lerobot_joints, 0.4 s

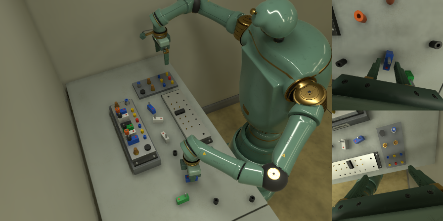R joints 106 67 -85 106 139 -124 76, 463 -361 1032, 0 0 -100, 11 -99 0, 110. L joints 75 42 -78 94 106 -106 78, 512 223 845, 0 0 -100, 12 99 0, 37. Torso joints 292. Camera 722 759 1920, -15 -64 -75, -96 28 -5
{"right_j1.pos": 105.7, "right_j2.pos": 67.1, "right_j3.pos": -85.2, "right_j4.pos": 105.8, "right_j5.pos": 138.6, "right_j6.pos": -123.9, "right_j7.pos": 75.9, "right_grip.pos": 100, "left_j1.pos": 75.4, "left_j2.pos": 41.9, "left_j3.pos": -77.6, "left_j4.pos": 94.4, "left_j5.pos": 106.0, "left_j6.pos": -106.1, "left_j7.pos": 77.7, "left_grip.pos": 34, "t1.pos": 291.9}

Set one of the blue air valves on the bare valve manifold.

{"right_j1.pos": 105.6, "right_j2.pos": 67.1, "right_j3.pos": -85.2, "right_j4.pos": 105.8, "right_j5.pos": 138.6, "right_j6.pos": -123.8, "right_j7.pos": 75.9, "right_grip.pos": 100, "left_j1.pos": 73.1, "left_j2.pos": 41.3, "left_j3.pos": -77.6, "left_j4.pos": 93.1, "left_j5.pos": 103.1, "left_j6.pos": -103.8, "left_j7.pos": 76.0, "left_grip.pos": 34, "t1.pos": 291.9}
